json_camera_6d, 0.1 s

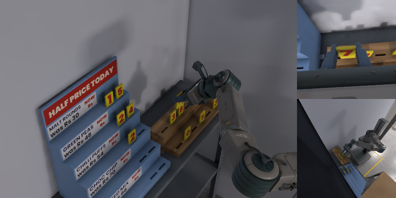R 112 -9 1405, -62 18 76, 59 -52 61, 35. Camera 1121, 0 -76 -65
{"arm": {"position": [0.112, -0.009, 1.405], "rotation": [-0.509, -0.833, -0.217, 0.592, -0.522, 0.614], "gripper": 0.035}}

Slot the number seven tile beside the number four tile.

{"arm": {"position": [0.071, 0.006, 1.371], "rotation": [-0.508, -0.833, -0.219, 0.592, -0.523, 0.614], "gripper": 0.000}}
